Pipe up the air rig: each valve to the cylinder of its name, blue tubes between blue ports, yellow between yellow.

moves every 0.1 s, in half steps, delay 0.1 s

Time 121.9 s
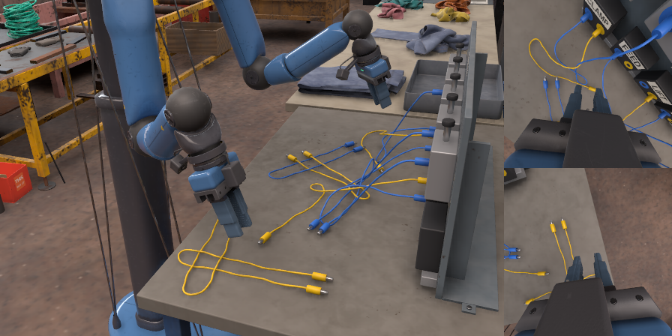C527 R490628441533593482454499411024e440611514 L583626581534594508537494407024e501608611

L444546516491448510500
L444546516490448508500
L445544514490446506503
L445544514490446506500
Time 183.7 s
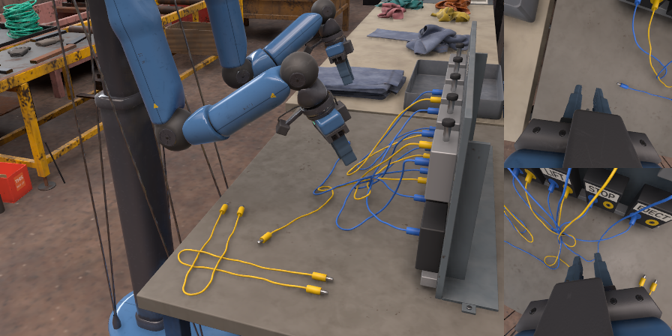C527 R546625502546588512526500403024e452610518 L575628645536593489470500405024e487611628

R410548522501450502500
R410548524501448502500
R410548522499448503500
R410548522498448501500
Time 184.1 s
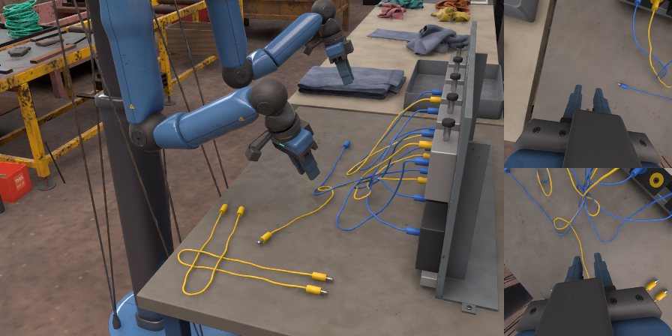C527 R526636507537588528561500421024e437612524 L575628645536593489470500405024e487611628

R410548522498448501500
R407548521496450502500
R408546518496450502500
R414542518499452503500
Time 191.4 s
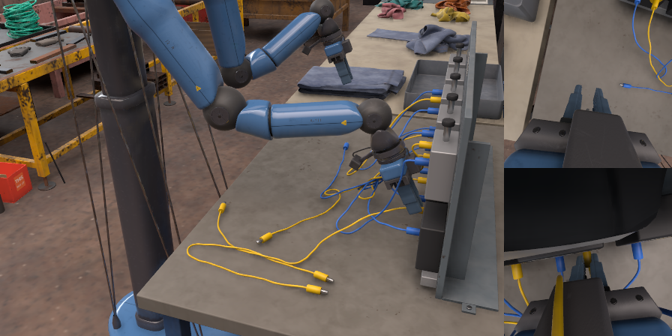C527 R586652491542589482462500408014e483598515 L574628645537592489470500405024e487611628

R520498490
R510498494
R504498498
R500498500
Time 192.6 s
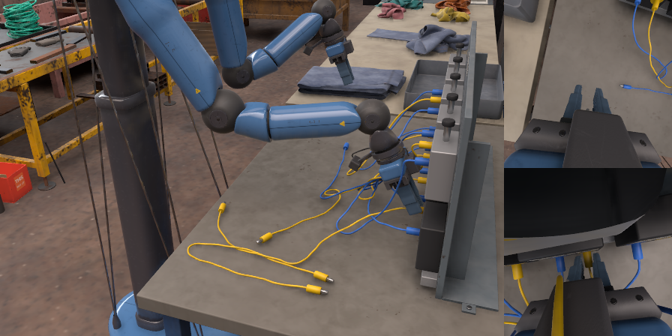C527 R586652491544588482462500408025e481599516 L575628645536593489470500405024e487611628

hold
R493498503
R485492506
R472480511
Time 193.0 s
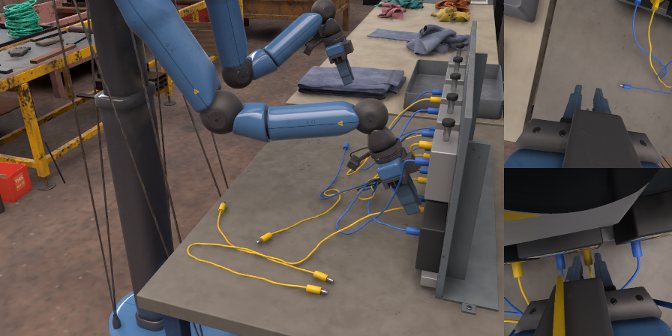C527 R584651491544588482462500408025e480600516 L575628645536593489470500405024e487611628

R459468517
R450454520
R446442522
R444432521
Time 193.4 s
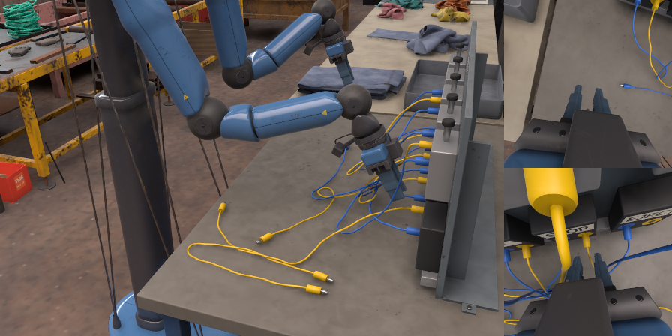C527 R575643495544588482462500408025e472604518 L575628645536593489470500405024e487611628

R443430519
R442440511500502500500
R440458496500504500500
R439488473500508500500
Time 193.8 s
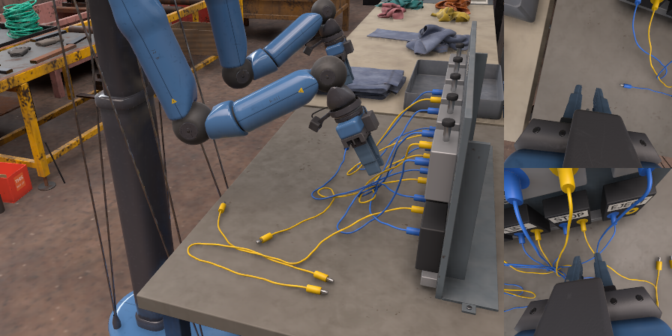C527 R561628498545587481461500408025e462608520 L575628645536593489470500405024e487611628

R438514454500510500500
R439530441500512500500
R439538434500512500500
R438540433500512500500
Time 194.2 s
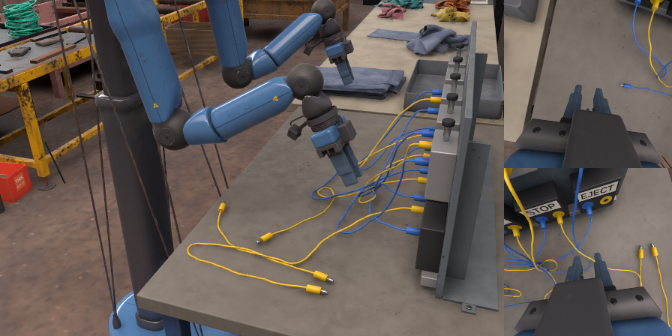C527 R549633488543587478454500411025e453610520 L575628645536593489470500405024e487611628

R436540433500512500500
R437540435497514499500
R439542434497514499500
R441542436500512500500
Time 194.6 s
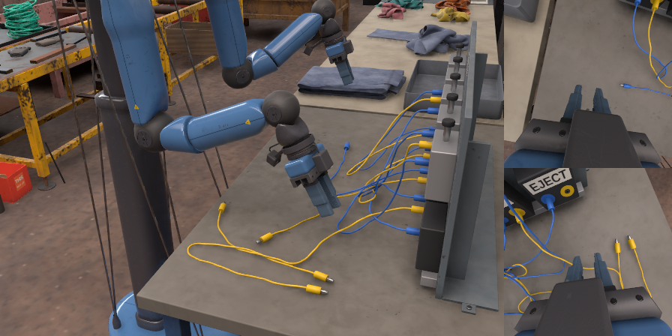C527 R534642473541587473445500416025e442612522 L575628645536593489470500405024e487611628

R446542438500512500500
R464544448498510501500
R483544459498506501500
R500534474
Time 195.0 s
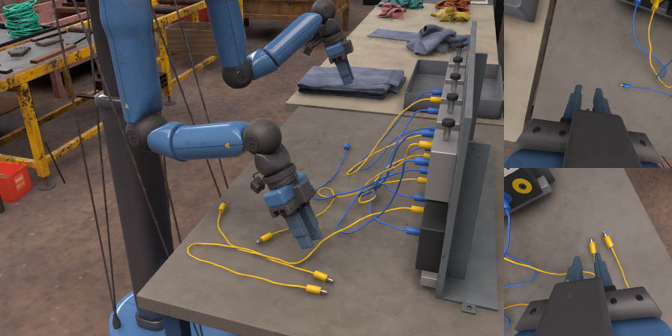C527 R525652460539587470439500421025e437612523 L575628645536593489470500405024e487611628

R508522488500502500500
R507512495
hold
hold
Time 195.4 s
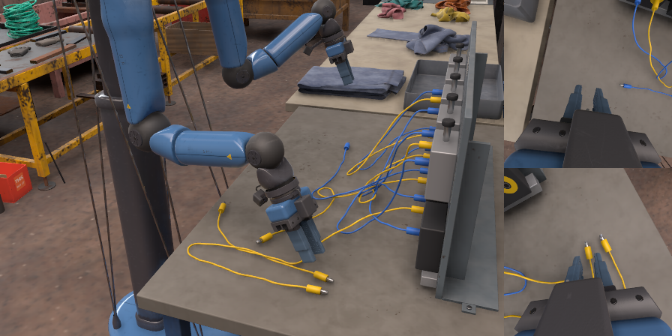C527 R526656457539587470438500421025e438612522 L575628645536593489470500405024e487611628

hold
hold
R502506499
R504516498500498500500
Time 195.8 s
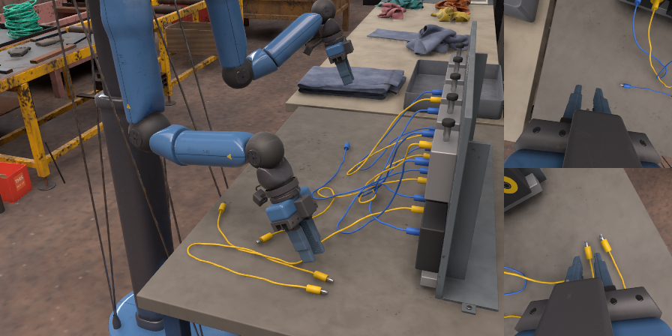C527 R526656457539587470438500421025e438612522 L575628645536593489470500405024e487611628

R507526495501496502500
R508534493
R508532493501498502500
R507526495
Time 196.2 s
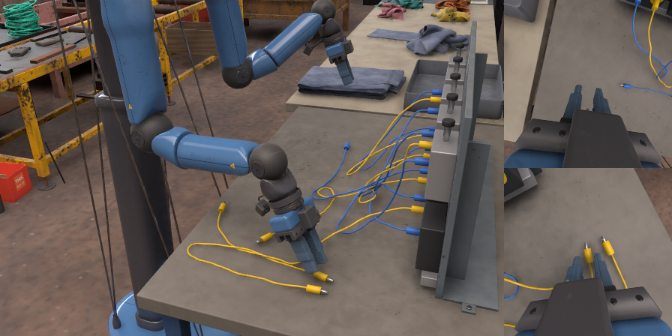C527 R527663456539587471440500420025e440612521 L575628645536593489470500405024e487611628

R504518498
R502510499
hold
R500500500
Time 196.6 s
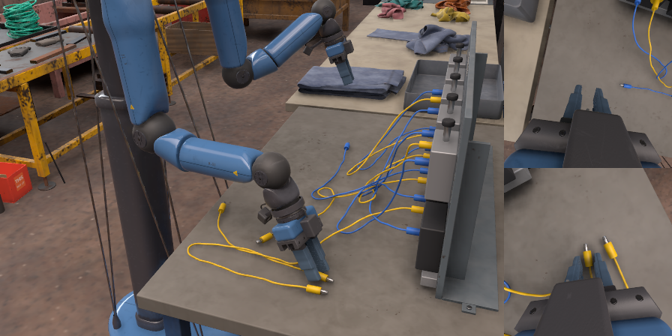C527 R528666456538588471440500420025e441612520 L575628645536593489470500405024e487611628

R500500500500500500476
hold
hold
hold
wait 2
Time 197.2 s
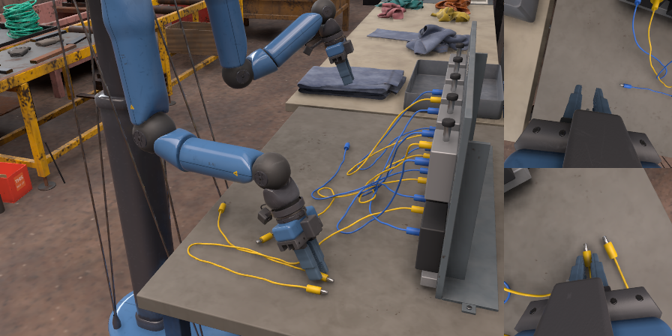C527 R528667456538588471440500420014e441612520 L575628645536593489470500405024e487611628

R500498500
R498492501
R499484503
R503472507500498500500
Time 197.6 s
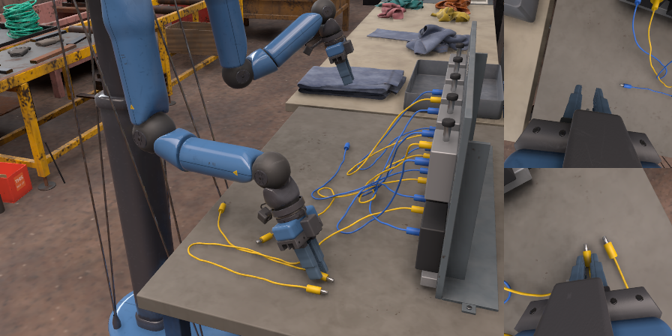C527 R528666456538588471440500420013e441612520 L575628645536593489470500405024e487611628

R513462512500494500500
R533458517500490500500
R556456520499486498500
R573458524499482498500
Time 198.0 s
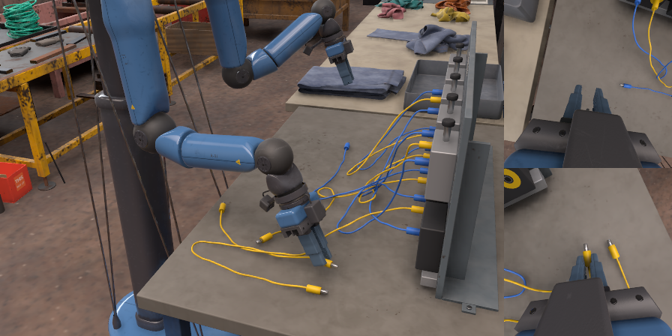C527 R532658458540588472444500417013e443612519 L575628645536593489470500405024e487611628

R582462527499478498500
R581470523499480498500
R576482516501484497500
R569498504502488499500
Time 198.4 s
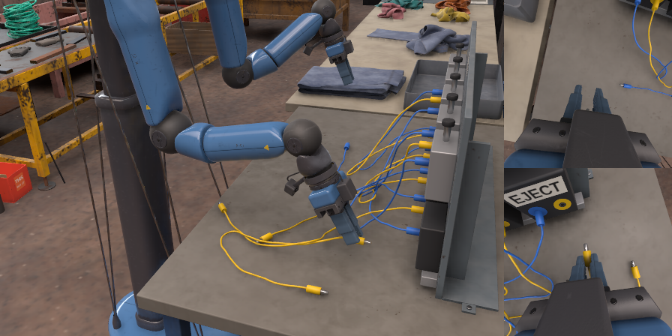C527 R549650463544587478456499410013e453610515 L575628645536593489470500405024e487611628

R560510495500492500500
R549512488
R540508486
R528504489
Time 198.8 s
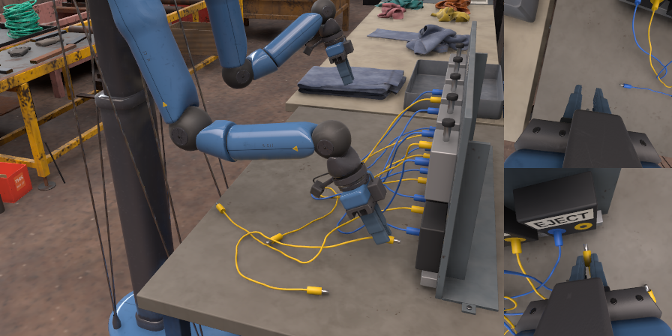C527 R563651463546587481462500407013e464606510 L575628645536593489470500405024e487611628

R515500494
R506498498
hold
hold
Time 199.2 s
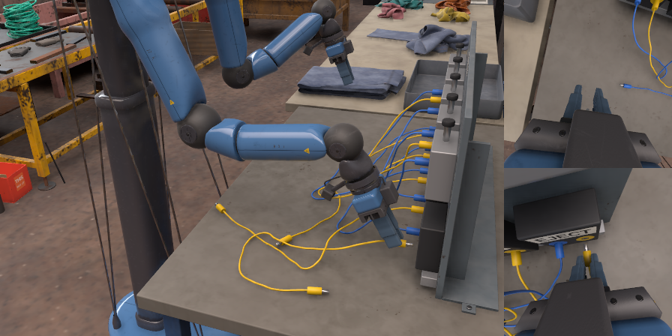C527 R567652461546587481462500407013e468604508 L575628645536593489470500405024e487611628

R503500497
R507500495501500502500
R508498494
R509498496
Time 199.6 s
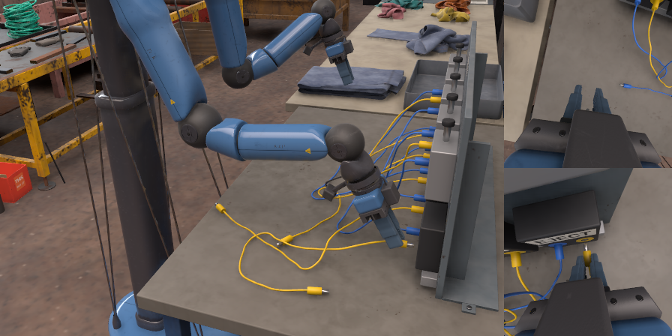C527 R568652461545587481462500407013e469604507 L575628645536593489470500405024e487611628

R511500495
R511500495
R513498495
R517498493
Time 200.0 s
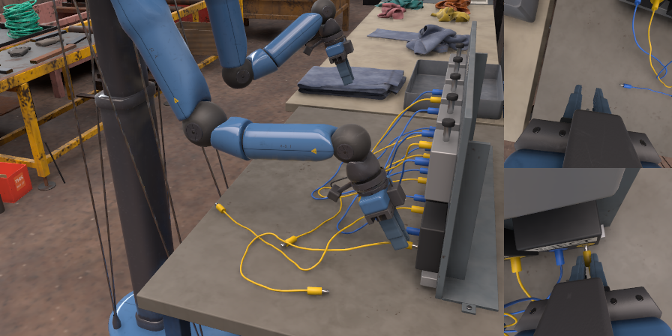C527 R570652460545587482462500407013e472602506 L575628645536593489470500405024e487611628

R520498492
R524498490
R528496489
R531496487
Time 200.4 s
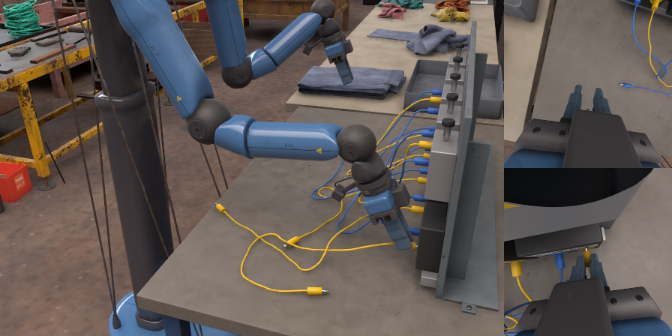C527 R571652459544588482462500407013e475601505 L574628645536592489470500405024e487611628

R528496489
hold
R514498492
R507498497
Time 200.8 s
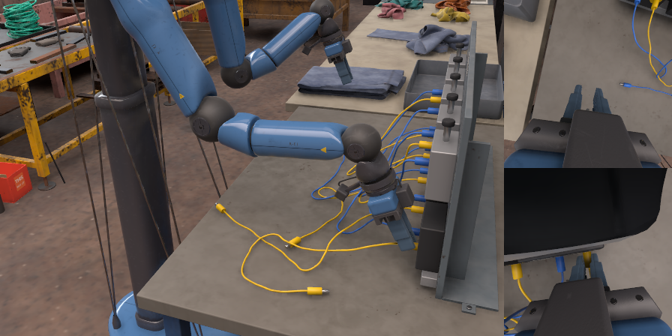C527 R573652458543589483462500407013e477599504 L574628645536592489470500405024e487611628

R500498500
R496498502
R495498504
hold
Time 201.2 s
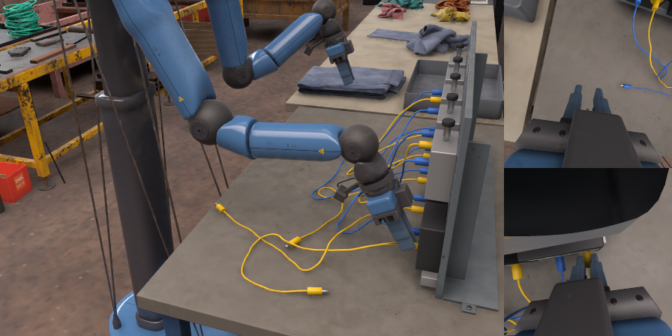C527 R573652458545588482462500407013e474601505 L575628645536593489470500405024e487611628

R497498503
hold
R496498502501500502511
hold
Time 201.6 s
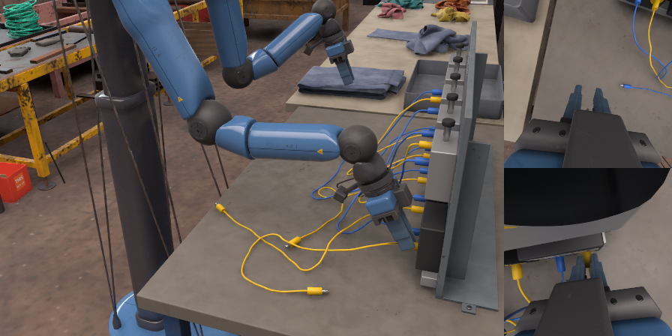C527 R573652458545587481462500407013e474601505 L575628645536593489470500405024e487611628

R494498502
hold
R498498501 L499500498500498500500
R494496502 L500504494500492500500
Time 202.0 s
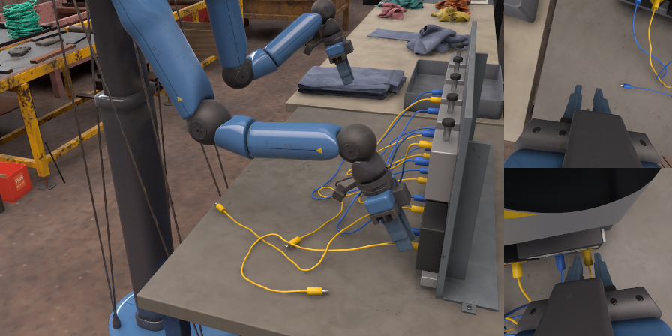C527 R572652459545587481462500407024e474601505 L575628645536593489470500405024e487611628

R485492506 L498510486500486500500
R470480512 L496516474499472498500
R455470516 L496524463498460496500
R442462511 L493528455500452494500
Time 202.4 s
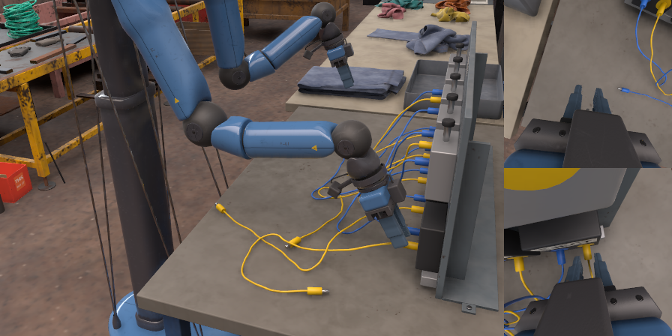C527 R568649460545588481462500407024e471603507 L575631641538592493482500402024e483612626

R430460503 L490532450500446494500
R417464488501502502500 L491534447500444496500
R411472478502504506500 L492534449500444496500
R406478471502504506500 L493534451500444496500
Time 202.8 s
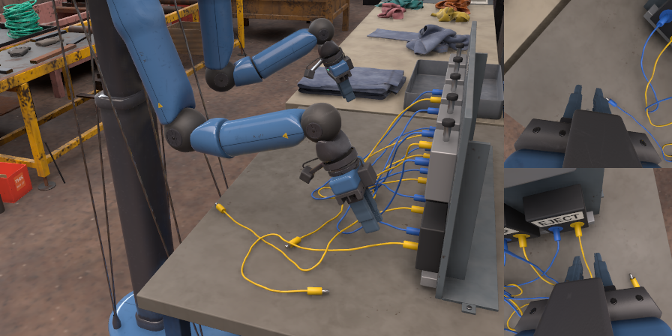C527 R553641461544588481461500408024e459608511 L573638630541591510522500403024e474612624

R405480468502504506500 L490534450500444496500
R402482467502504506500 L490534450502444495500
R402482467502504506500 L488534451503444497500
R402482467502504506500 L488532449503444497500
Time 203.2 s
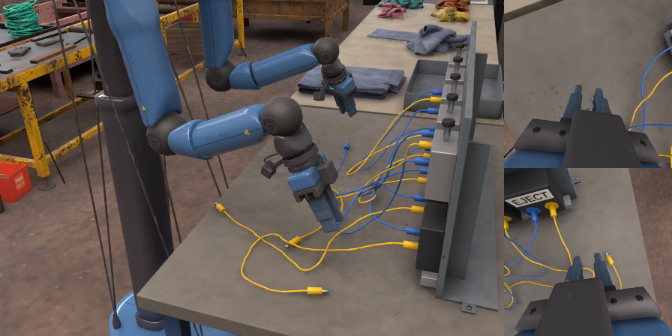C527 R529636453540590482458500409024e448611513 L571647618534589530565501424024e477612624

R402480467502504506500 L488532449503446497500
R402480467502504506500 L489532453501450497500
R404482466502504506500 L489528457501454497500
R411484467502504506500 L492518469502466499500
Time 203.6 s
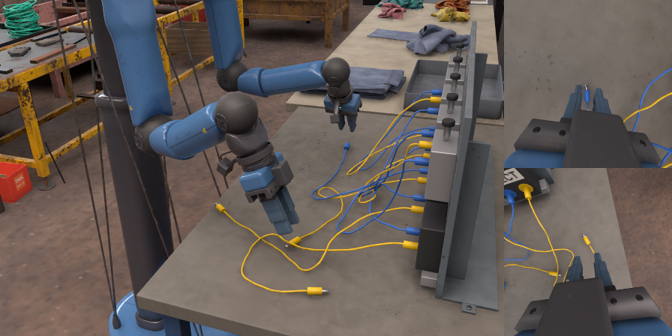C527 R510632447537591482456500410024e443611515 L568653608523587543588500452024e484612620

R420486472 L494510481500480500500
R442488480502502504500 L499504492500490500500
R465492488 L499502498
R482496494
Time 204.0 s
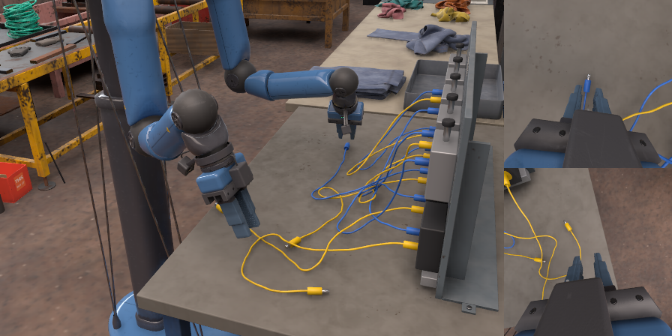C527 R493628441534592483454500411024e440611514 L567656603515586548595500469024e490611616

hold
hold
hold
L501506502
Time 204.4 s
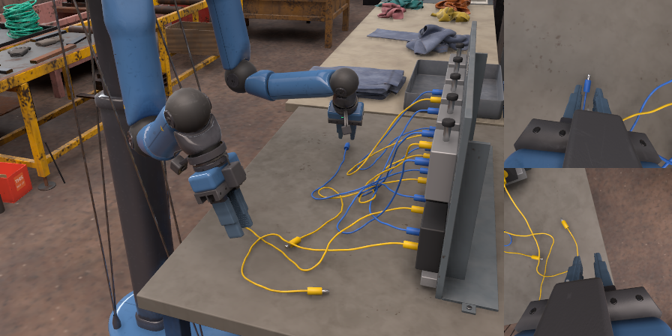C527 R491628441534593483454500411024e440611514 L567656603515587548595500469024e489611616

L500516504498500501500
L500528506
L502534510
L502534510
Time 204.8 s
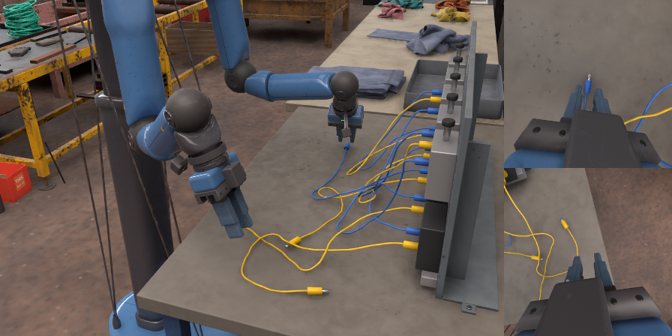C527 R491628441534593483454500411024e440611514 L567660604515587547595500469024e489611617

L503528507497500499500
L502518504
L499510503500500500476
hold
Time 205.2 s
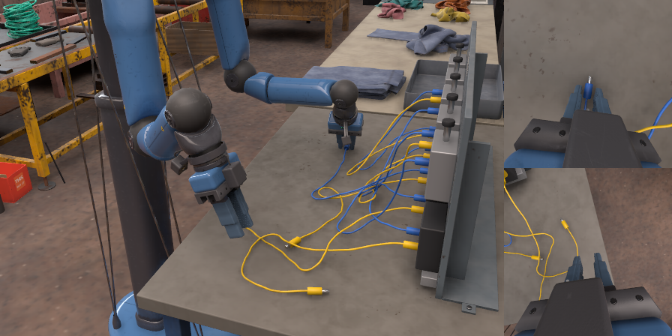C527 R491628441534593483454500411024e440611514 L568666606515587546595500469024e489611617

hold
hold
hold
L499492498
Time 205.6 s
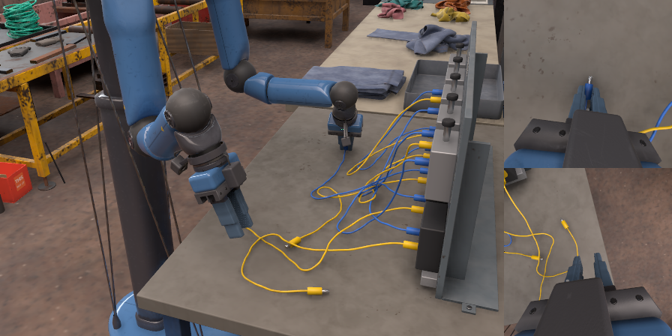C527 R491628441534593483454500411024e440611514 L568666606515587546595500469013e489611617

L500482496500502500500
L505470496500506500500
L513458495500512500500
L527450498500526500500
